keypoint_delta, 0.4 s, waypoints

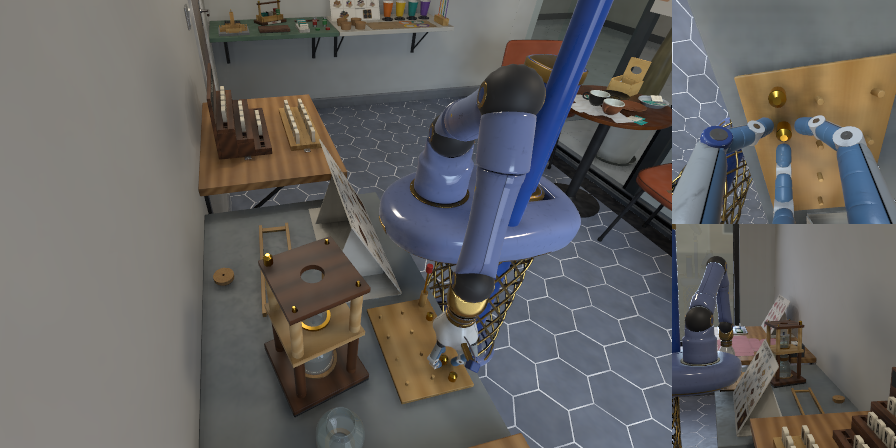R 259 783 471, -1 100 0, -91 0 40, 27, tips 0 -21 147, 19 11 147, -19 10 146. Base. Camera 815, 1 64 77, 100 -2 0

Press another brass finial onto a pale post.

R500503499486500508514500495t500509500i492495500m507497500
